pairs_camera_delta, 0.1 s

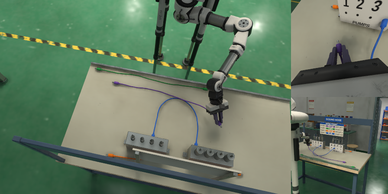R 411 138 1265, 22 90 38, -93 31 -17, 16. Base. Camera 2149, 1 -41 -91

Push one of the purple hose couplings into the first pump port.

position x=+15 y=+28 z=-12 rotation rx=-0.8 ry=+3.7 rz=+8.8 grip=-16
